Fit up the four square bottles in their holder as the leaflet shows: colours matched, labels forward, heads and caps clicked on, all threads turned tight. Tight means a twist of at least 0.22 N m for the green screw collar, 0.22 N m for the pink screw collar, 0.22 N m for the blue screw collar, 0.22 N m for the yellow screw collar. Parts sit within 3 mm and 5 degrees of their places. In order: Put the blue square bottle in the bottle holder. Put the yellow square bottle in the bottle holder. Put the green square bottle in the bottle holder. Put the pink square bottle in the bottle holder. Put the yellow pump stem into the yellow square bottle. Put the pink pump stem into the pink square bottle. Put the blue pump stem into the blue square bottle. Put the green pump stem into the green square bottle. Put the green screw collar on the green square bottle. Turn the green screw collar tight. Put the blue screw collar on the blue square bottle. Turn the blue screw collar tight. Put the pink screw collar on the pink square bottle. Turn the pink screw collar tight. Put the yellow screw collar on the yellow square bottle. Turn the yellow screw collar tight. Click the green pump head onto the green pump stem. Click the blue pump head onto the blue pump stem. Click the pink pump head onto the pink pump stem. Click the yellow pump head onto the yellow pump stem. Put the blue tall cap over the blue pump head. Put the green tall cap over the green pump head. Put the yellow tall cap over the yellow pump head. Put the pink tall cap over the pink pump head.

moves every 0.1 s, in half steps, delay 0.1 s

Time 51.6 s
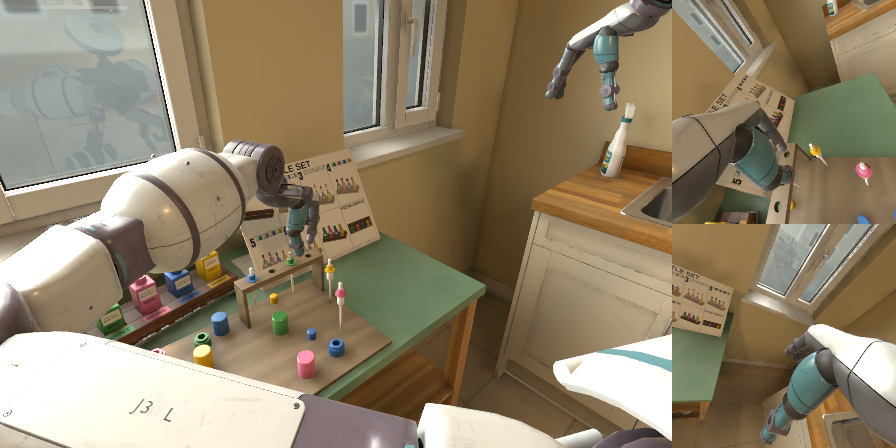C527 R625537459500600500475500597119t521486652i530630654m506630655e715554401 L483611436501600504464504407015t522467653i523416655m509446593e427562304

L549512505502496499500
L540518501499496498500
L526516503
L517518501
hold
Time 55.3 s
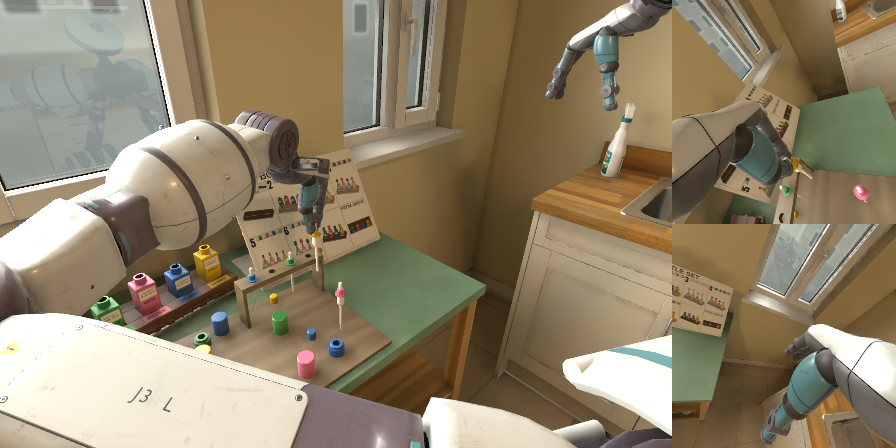C527 R625537459500600500475500597119t521486652i530630654m506630655e715554400 L484597435501600506468506406000t521458653i526437654m509445579e428557304

L396482485e492506463
L392488493e493508469
L393482505
L394496513
L395490527
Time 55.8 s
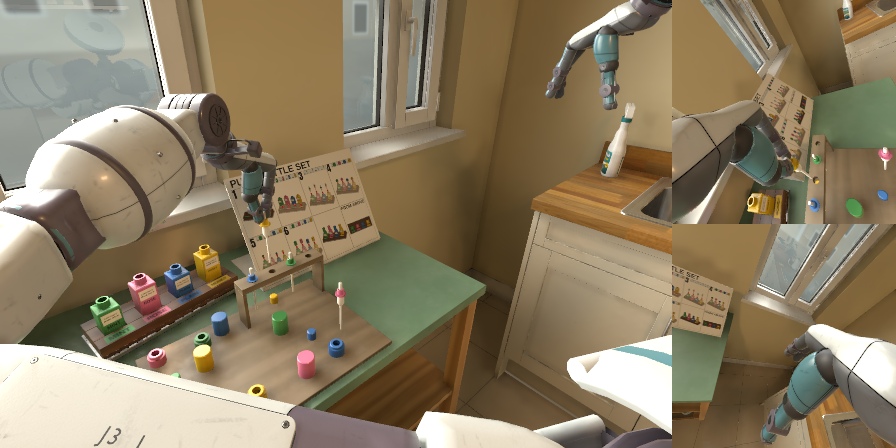C527 R625537459500600500475500597119t521486652i530630654m506630655e715554400 L458590433502600506468506406000t521458653i526437654m509445579e426557296

L399492541
L404492552e513488553
L411492560
L414492563
L422498561
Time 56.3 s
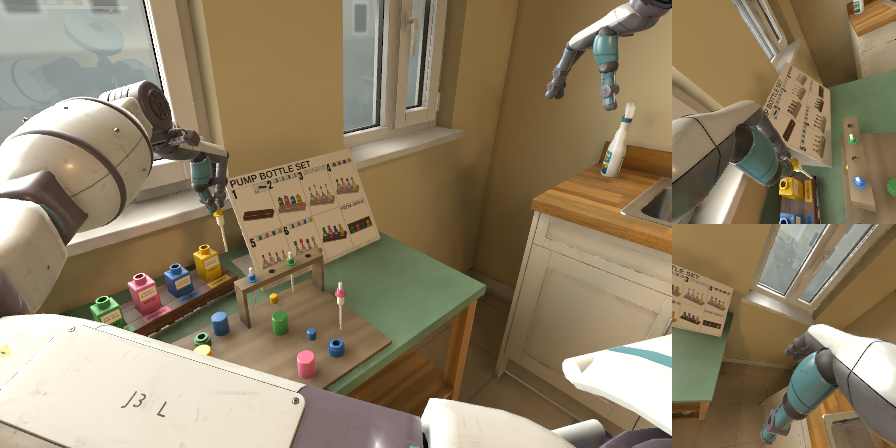C527 R624537459500600500475500597119t521486652i530630654m506630655e715554400 L432588443503600506467506406000t521458653i526437654m509445579e428556306

L430506555
L452516538t503488497i500503499m500499499
L473522522501498504500
L490516509
hold
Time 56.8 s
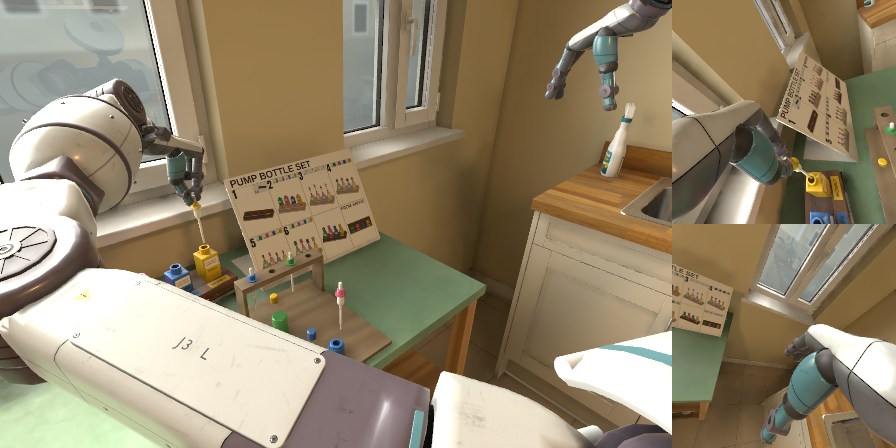C527 R625537460500600500475500597119t521486652i530630654m506630655e715554400 L416590455502600506468506406000t522458653i525436655m509444578e433557321

hold
L500500500
hold
L499506504499500498500
L500512506
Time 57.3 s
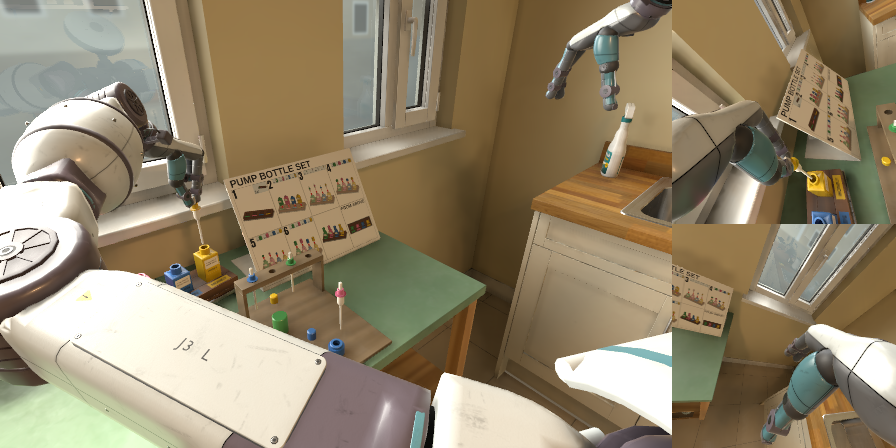C527 R625537459500600500475500597119t521486652i530630654m506630655e715554400 L416591455501600506468506405000t522458653i525436655m509444578e433557321

L500522506498500499500e503500510
L501532502e500504500
L502544499e496516495
L500556500e495522491
L500562500
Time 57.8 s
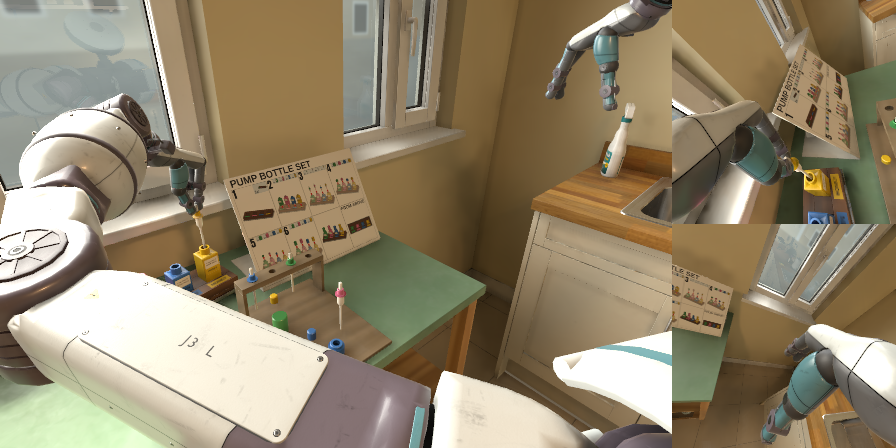C527 R625537459500600500475500597119t521486652i530630654m506630655e715554400 L416598456502600505468505405000t522458653i525436655m509444578e434559322

L498562501
L500550500
L500538500
L502530499
L502526499
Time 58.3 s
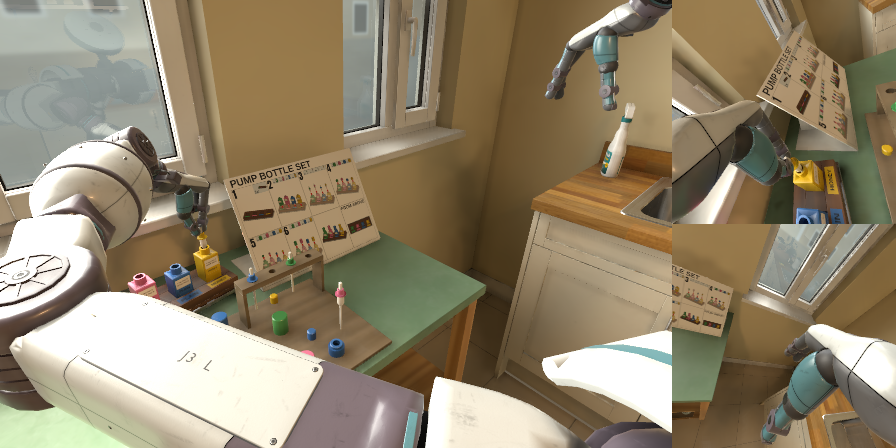C527 R625537459500600500475500597119t521486652i530630654m506630655e715554400 L416612456502600505468505405000t522457653i525436655m509444578e433565321

L500526500
L500524500
L500516500
hold
hold
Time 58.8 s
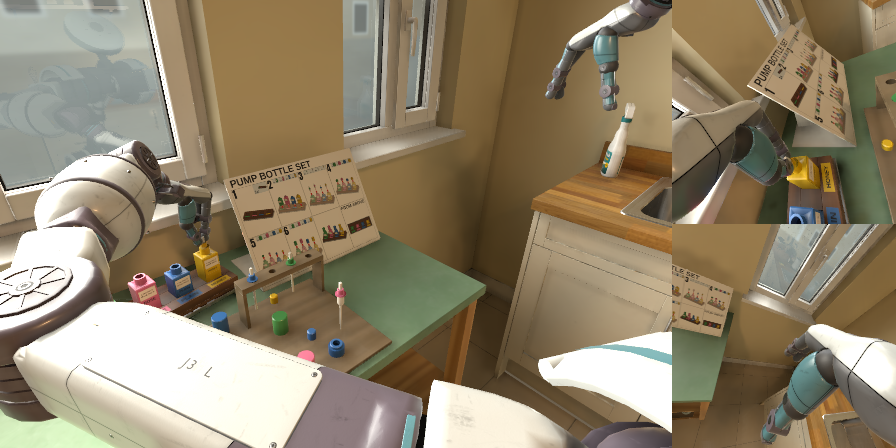C527 R625537459500600500475500597119t521486652i530630654m506630655e715554400 L416618456502600505468505405000t522457653i525436655m509444578e433568321

L500500500500502500500t502492498i500503499
L500500500500504500500t501497499i500501500
Lt500501500i500499500
hold
Lt500501500i500499500
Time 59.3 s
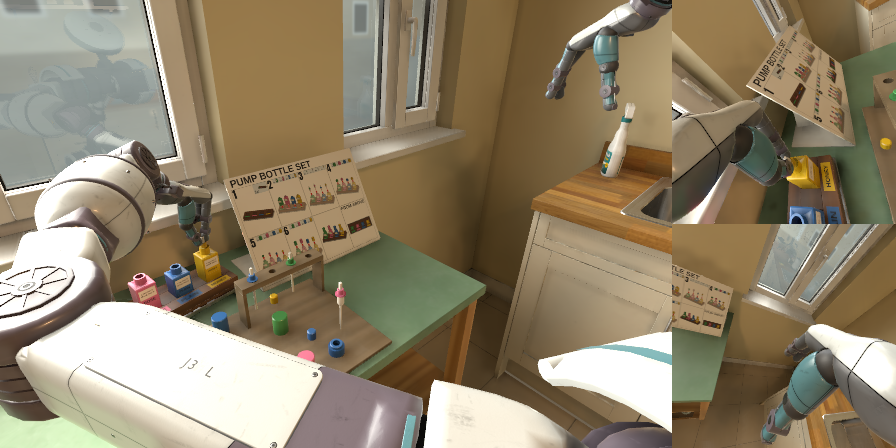C527 R625537459500600500475500597119t521486652i530630654m506630655e715554400 L416618456502600505466506406000t522459653i525435655m509444578e433568321

Li499497501
L500496500t501502500i499494502e500490500
L500490500t500505499i498489501m500501504
L502476499500498500500t500509500i497481501m500502508
L511468495500496500500t500510500i498483500m500501510
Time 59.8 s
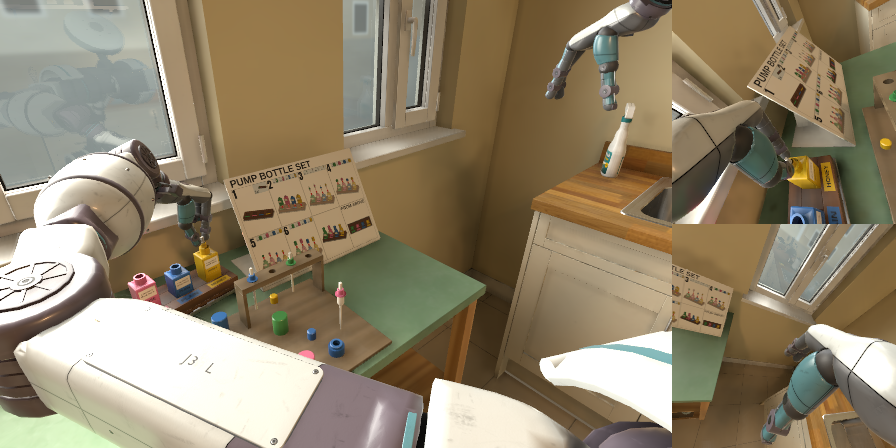C527 R625537459500600500475500597119t521486652i530630654m506630655e715554400 L416617456502600505466505406003t522462653i525433656m509445579e433566321

L540468480500496500500t500508500i498486499m500500509
L573478463500496500500t500504500i500496498m500500503
L598486450500496500500t500501500i500500499m500500503e476488428
L612492442500496500500t500498500m500500503e478488427
L620498440500496500500t500497500e482494428
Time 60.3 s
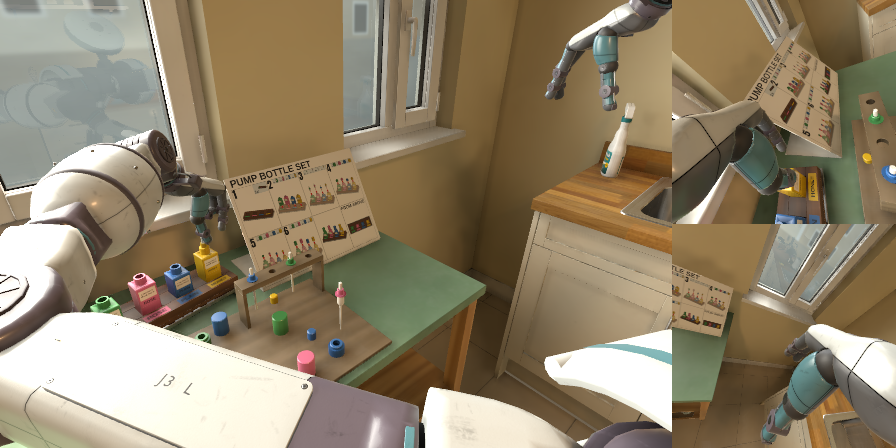C527 R625537459500600500475500597119t521486652i530630654m506630655e715554400 L430610449502600505470505405021t521472653i523416655m509446590e429563311

L622500439499496498500t500497500e486494442
L622502439499496498500t500497500e490494449
L622506437499496498500e492500457
L622502439e495500466
L623504441499498498500t500499500e495498476
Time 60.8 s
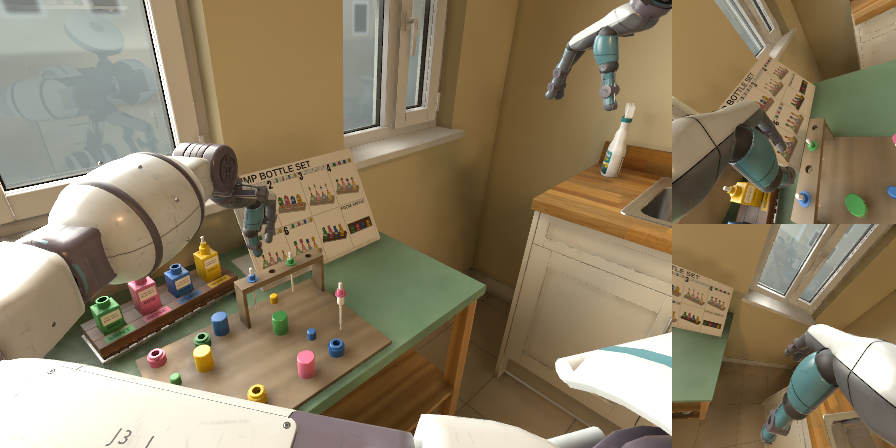C527 R625537459500600500475500597119t521486652i530630654m506630655e715554400 L461610434500600506474506404017t522468653i523416655m509446593e426562295

L619506442499496498500e498498484
L615508443499496498500e500496494
L604510448
L588514457498498499500
L560522471498498499500
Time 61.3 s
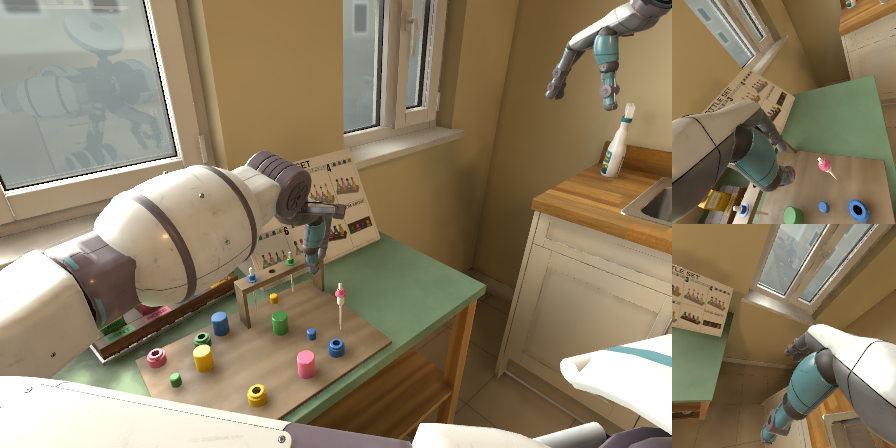C527 R625537459500600500475500597119t521486652i530630654m506630655e715554400 L491612419500600506477506403016t522467653i523416655m509446593e425561291

L535524484
L512518492
hold
L500500500
hold
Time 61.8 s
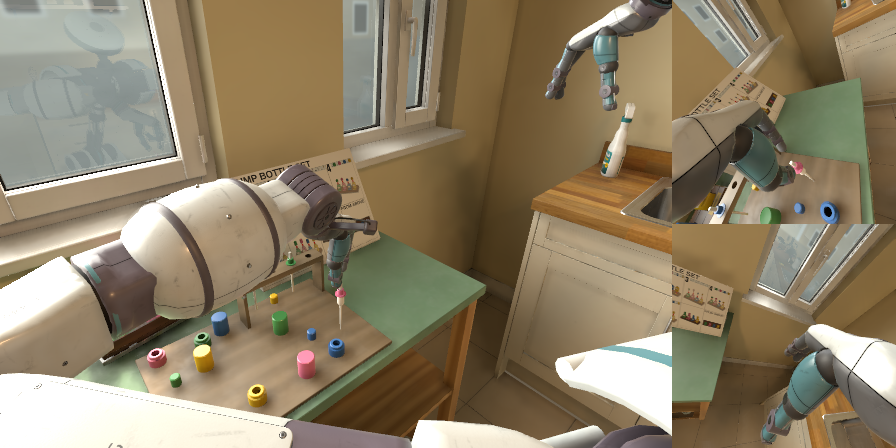C527 R625537459500600500475500597119t521486652i530630654m506630655e715554400 L500616414501600506478506403016t522467653i523416655m509446593e425562292

hold
hold
L498518501t500497500i501504500
L496534501t500496500i501506500
L496540501t500496500i501506500
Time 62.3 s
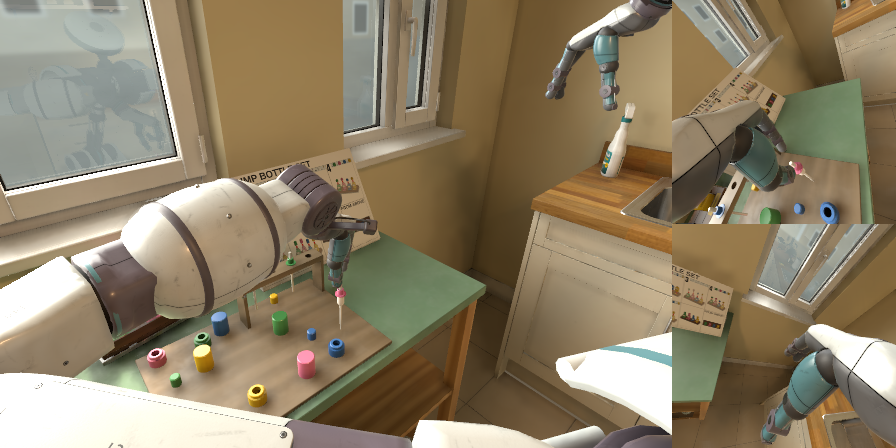C527 R625537459500600500475500597119t521486652i530630654m506630655e715554400 L500617415501600506478506403015t522467653i523417655m509446593e425563293

L498530501t499496500i500506500
L500518500t499496500i500506500
L502506499t500496500i501506500
Lt500496500i501506500
Lt500496500i501506500
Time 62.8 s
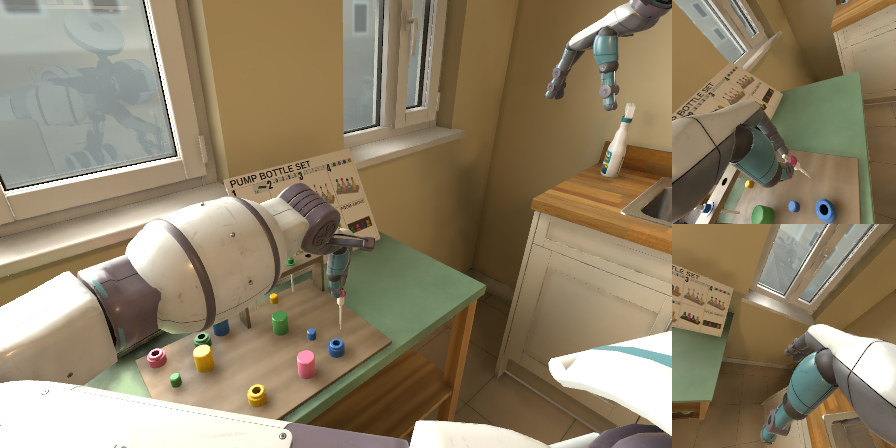C527 R625537459500600500475500597119t521486652i530630654m506630655e715554400 L500624415501600505478505403003t521460653i524427655m509446593e425565293

Lt500496500i501506500
Lt500499500i500502499
Lt501496499i501505498m500500499
Lt501494498i501505497m500500496
Lt501493498i501506498
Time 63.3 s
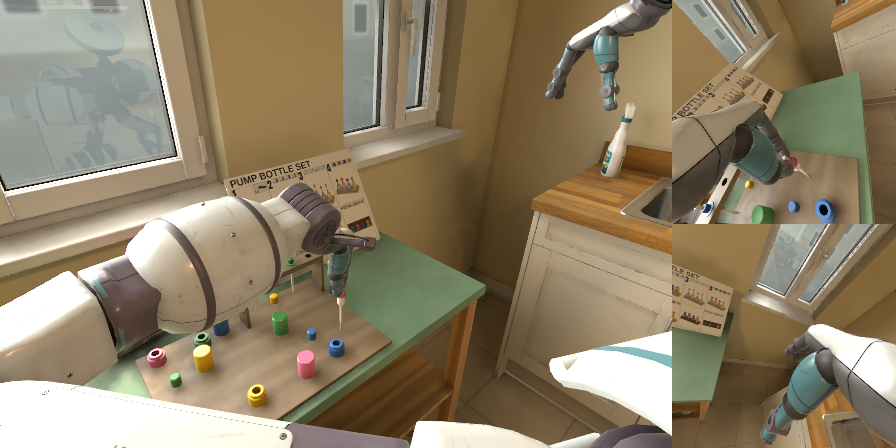C527 R625537459500600500475500597119t521486652i530630654m506630655e715554400 L500623415501600505478506403000t521458653i525432655m509446593e425565293

Lm500500496
Lm500500496
Lm500500496
L500498500
L498492501
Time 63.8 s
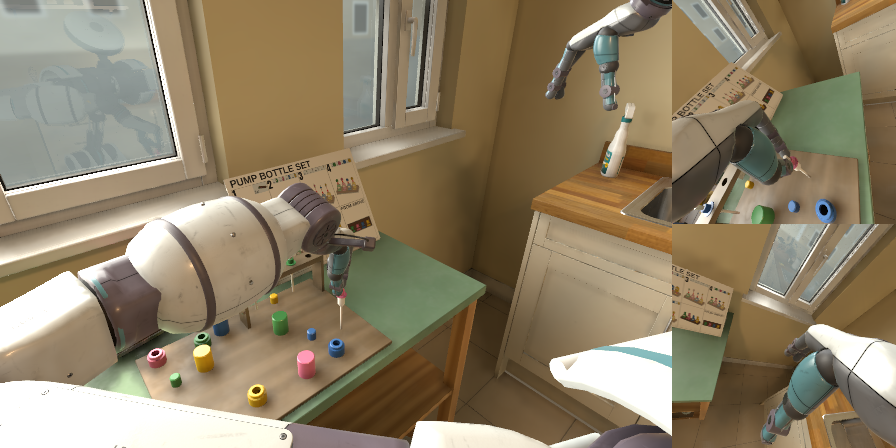C527 R625537459500600500475500597119t521486652i530630654m506630655e715554400 L500623415501600505478506403000t521456653i525433655m509446586e425565293

L498478501
L498460501t501493498i501506498m500499498
L494434500t501492498i501507498m500499497e499476498
L486414502t501491498i501508498m500500497e503470495
L468400505m500500497e501470487
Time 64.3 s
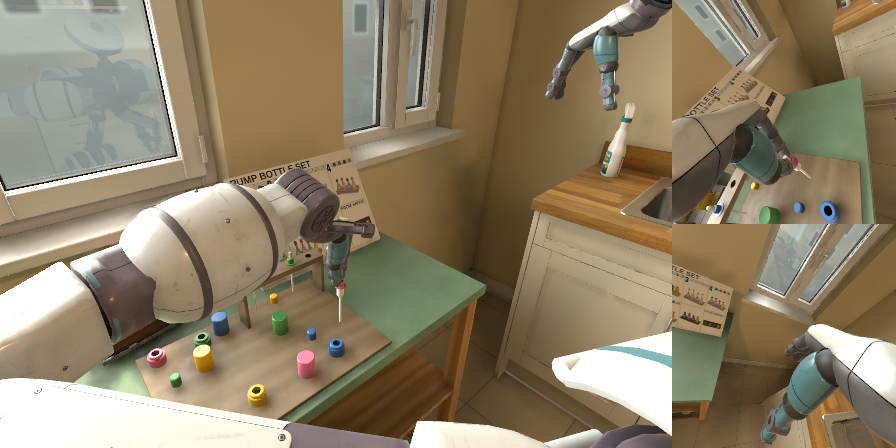C527 R625537459500600500475500597119t521486652i530630654m506630655e715554400 L499615415501600505478506403000t521456653i525433655m509445583e425563292

L450402506500498500500i501509497m500499497
L425410506
L407426507
L389446510500498500500t501494498i501505498
L379464513t501493498i501506498e499496473
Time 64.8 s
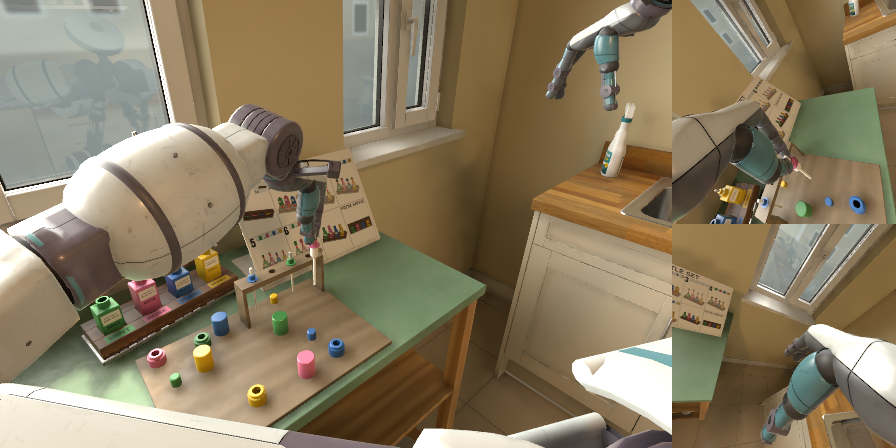C527 R625537459500600500475500597119t521486652i530630654m506630655e715554400 L484592416501600506479506402000t521456653i525434655m509444579e425558287

L373480513498496501500t501492498i501508498
L368486512t501491497i501509497
L368492512501496502500t502491497
L366494512501496502500m500500499
L368494512
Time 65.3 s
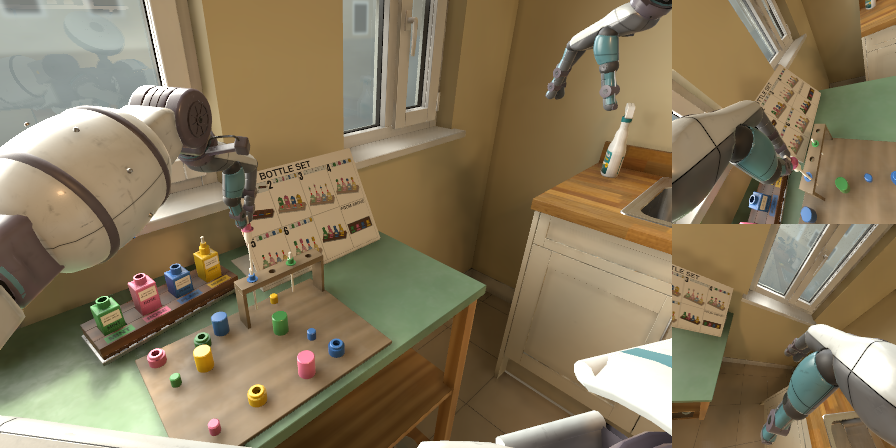C527 R625537459500600500475500597119t521486652i530630654m506630655e715554400 L451586419501600505481506402000t521455653i525434655m509444579e425559282

L369494514501496502500e501496512
L369494514501496502500e502488516
L371494513501496502500
L373498513
L378506511501496502500
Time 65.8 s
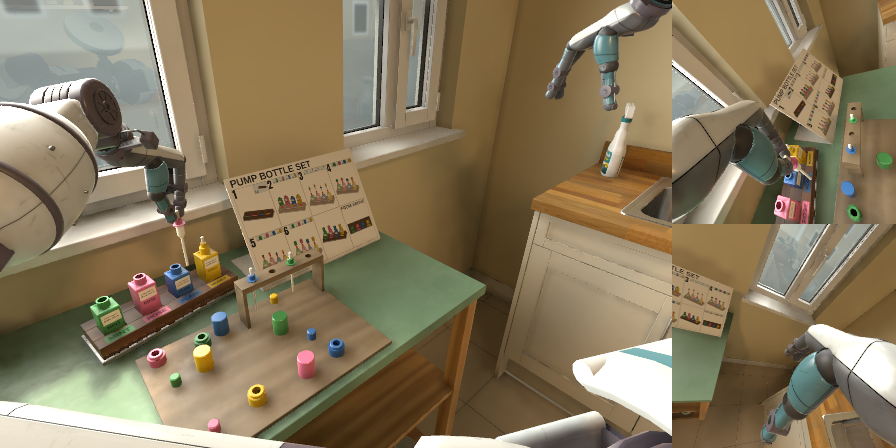C527 R625537459500600500475500597119t521486652i530630654m506630655e715554400 L417584422501600506484506401000t521455653i525434655m509444578e425558285

L391514512
L411524510
L444530507e505500517
L472534504
L492520500
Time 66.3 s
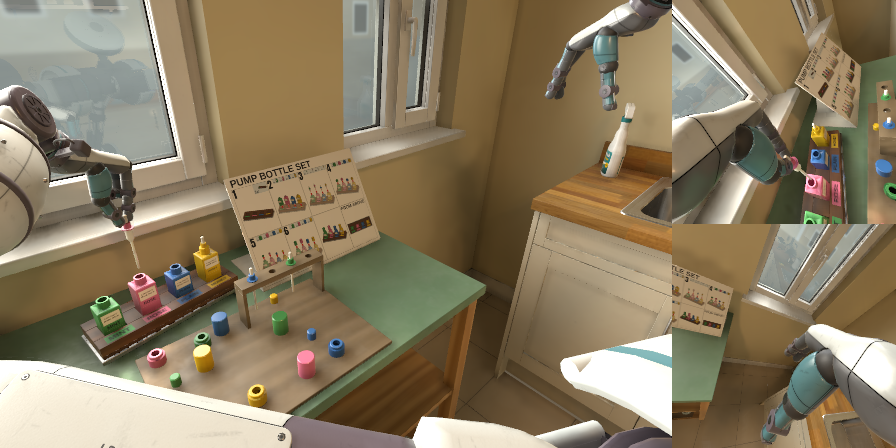C527 R624537459500600500475500597119t521486652i530630654m506630655e715554400 L391589424502600506485506401000t521455653i525434655m509444578e426559294

L500508500t502493498i501507498
Lt501495499i500504499m500500501
Lt501496499i500503499m500501503
Lm500501504
L499504502501498496500
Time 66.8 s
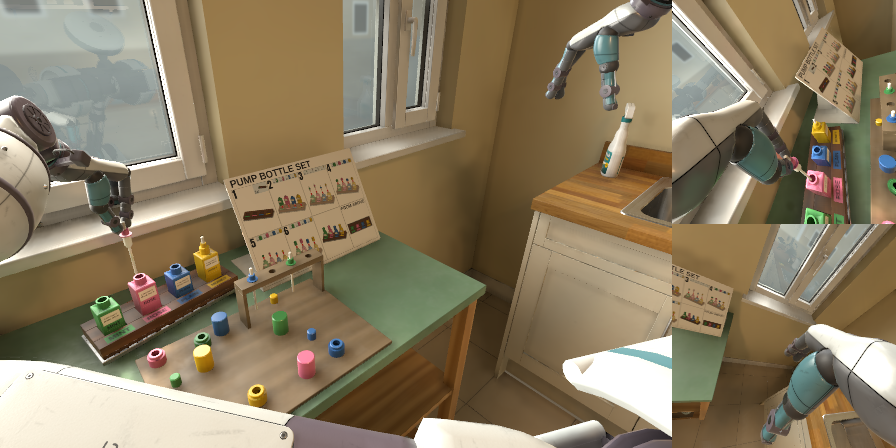C527 R625537459500600500475500597119t521486652i530630654m506630655e715554401 L390591424500600506485506401000t521456653i525433655m509444580e426559294

L497510503502498493500t501496499m500500502
L499522502500500494500
L500532500
L500546500
L500556500
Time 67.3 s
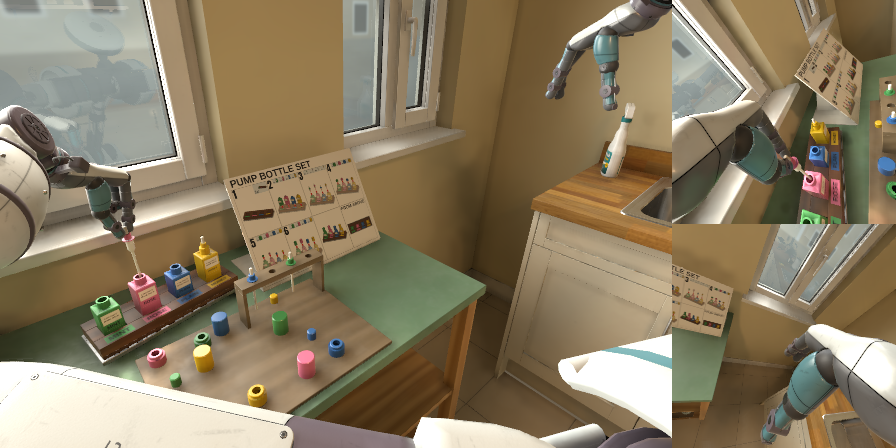C527 R625537459500600500475500597119t521486652i530630654m506630655e715554401 L390595425504600506486507401000t521456653i525433655m509445583e426561294

L500562500
L500560500
L500550500
L500538500e499502496
L500530500e500500494
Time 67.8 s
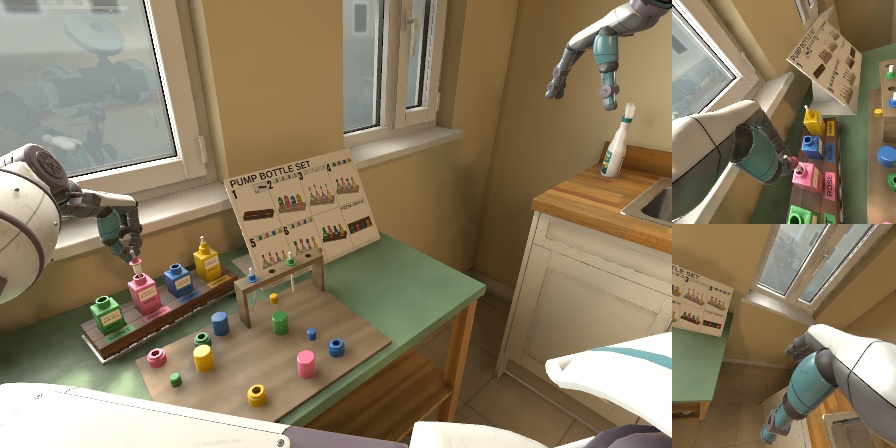C527 R625537459500600500475500597119t521486652i530630654m506630655e715554401 L390610425504600506486507401000t521456653i525433655m509445583e425565293

L500526500
L499528498
L500524500
L500516500
hold
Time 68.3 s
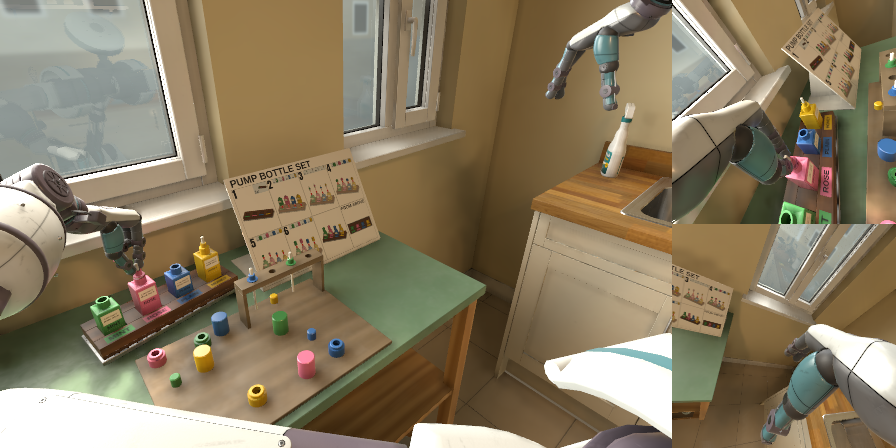C527 R625537459500600500475500597119t521486652i530630654m506630655e715554401 L390617424504600506486507401000t521456653i525433655m509445583e425567292

Lm500500501
hold
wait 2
L500502500500502500500t500498499i500502499
L500500500t499500500i500501500
L500500500500502500500t500501500i500499500
